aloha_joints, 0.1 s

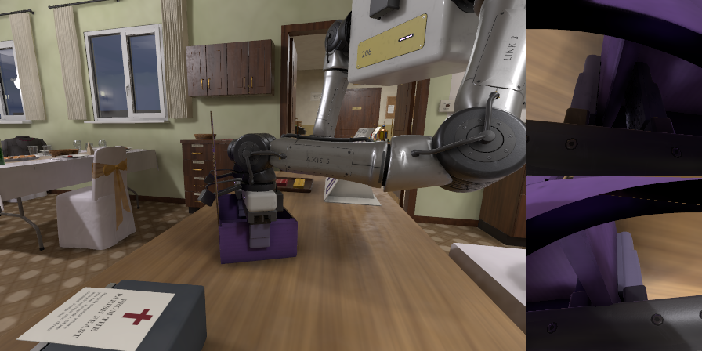R joints 6 4 -19 93 6 -97 28, 422 -148 26, 1 0 -100, -17 -99 0, 9. L joints 24 12 -47 85 26 -93 35, 459 76 45, 0 0 -100, -16 -99 0, 25. Torso joints 459. Base. Camera 614 524 262, -34 -92 -18, -94 35 0
[0.426, 0.217, -0.825, 1.478, 0.452, -1.625, 0.606, 0.27, 0.105, 0.071, -0.323, 1.622, 0.100, -1.690, 0.495, 0.10, 0.459, 0.000, 0.000, 0.000]

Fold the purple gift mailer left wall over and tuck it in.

[0.422, 0.218, -0.826, 1.476, 0.453, -1.619, 0.604, 0.00, 0.093, 0.075, -0.323, 1.595, 0.099, -1.654, 0.492, 0.08, 0.457, 0.000, 0.000, 0.000]
